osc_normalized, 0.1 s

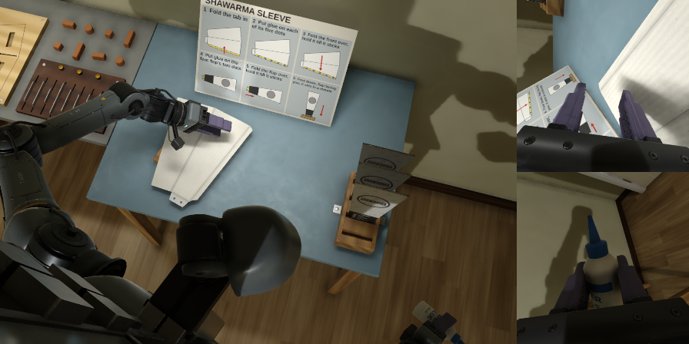R 408 -408 916, 78 -32 -54, -60 -14 -79, 39. L 533 324 858, 45 -68 -58, -26 53 -81, 46. Base. Camera 115 -103 2091, 28 21 -94, 58 -82 0

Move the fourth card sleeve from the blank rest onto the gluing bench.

[0.000, 0.000, 0.000, 0.000, 0.000, 0.000, 0.98, 0.000, 0.000, 0.000, 0.000, 0.000, 0.000, 0.01, -0.007, 0.027, -0.006]
